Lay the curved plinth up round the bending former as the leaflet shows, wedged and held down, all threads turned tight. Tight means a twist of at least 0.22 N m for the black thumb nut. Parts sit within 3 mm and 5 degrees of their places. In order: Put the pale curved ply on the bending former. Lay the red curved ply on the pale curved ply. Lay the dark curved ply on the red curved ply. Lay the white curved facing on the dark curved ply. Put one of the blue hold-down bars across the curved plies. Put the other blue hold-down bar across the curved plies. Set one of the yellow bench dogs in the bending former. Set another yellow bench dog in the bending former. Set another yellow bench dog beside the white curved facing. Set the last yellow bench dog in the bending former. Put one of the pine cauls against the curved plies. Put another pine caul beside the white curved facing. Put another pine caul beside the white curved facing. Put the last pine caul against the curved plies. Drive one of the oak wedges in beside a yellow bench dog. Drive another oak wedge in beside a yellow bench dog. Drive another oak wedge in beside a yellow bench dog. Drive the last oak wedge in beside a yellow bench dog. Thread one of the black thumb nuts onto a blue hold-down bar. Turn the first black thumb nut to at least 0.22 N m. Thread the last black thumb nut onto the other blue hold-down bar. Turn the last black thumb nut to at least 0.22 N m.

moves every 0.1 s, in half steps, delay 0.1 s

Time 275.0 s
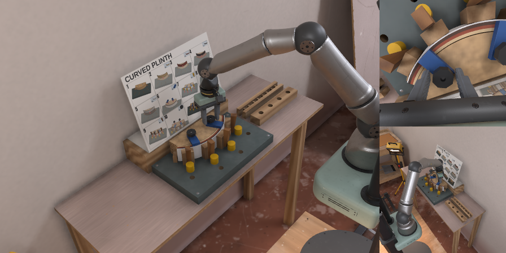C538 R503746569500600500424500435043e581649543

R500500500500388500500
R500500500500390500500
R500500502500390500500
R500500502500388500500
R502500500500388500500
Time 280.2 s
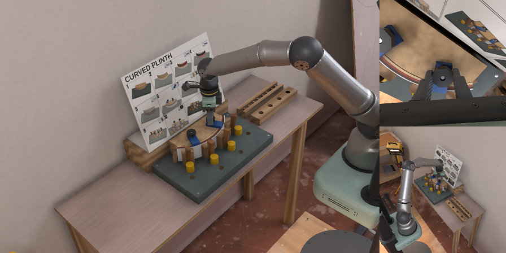C538 R503746569500600500509500600033e574653525

hold
hold
R500500500500492500500
R500500500500452500500e501496504
R500500500500412500500
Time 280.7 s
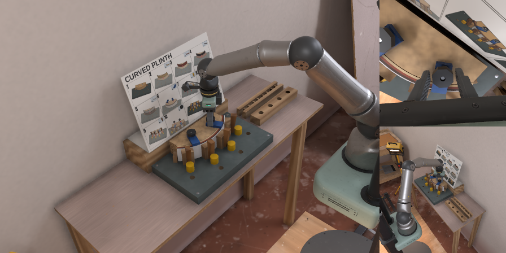C538 R503746569500600500502500600043e574653525

R500500500500394500500
R502498502500390500500
R500498500500388500500
R500500500500390500500
R500500500500390500500
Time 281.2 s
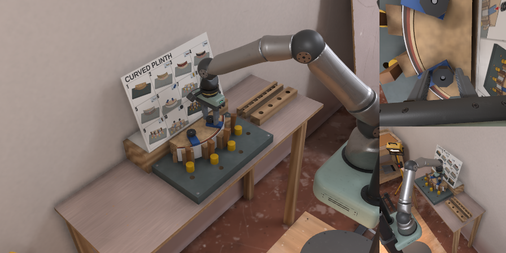C538 R503746569500600500416500554043e577650533

R500500500500390500500
R500500500500390500500
R500500500500390500500
R500500500500390500500
R500500500500390500500
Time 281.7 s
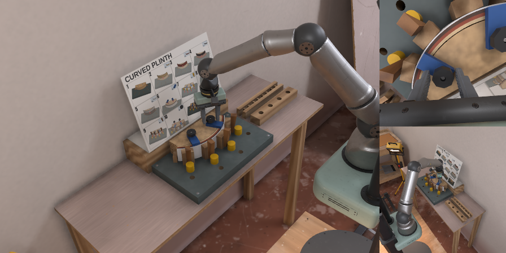C538 R503746569500600500411500453043e580649541

R500500500500388500500
R500500500500388500500
R500500500500390500500
R500500500500390500500
R500500500500390500500
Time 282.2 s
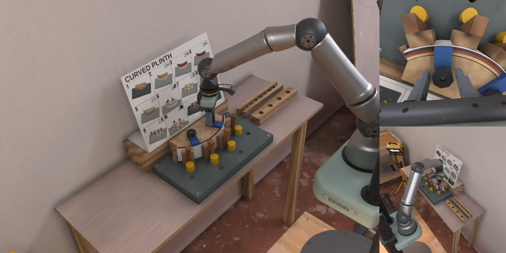C538 R503746569500600500498500400043e582649548

R500500500500390500500
R500500500500390500500
R500500500500390500500
R500500500500390500500
R500500502502390500500
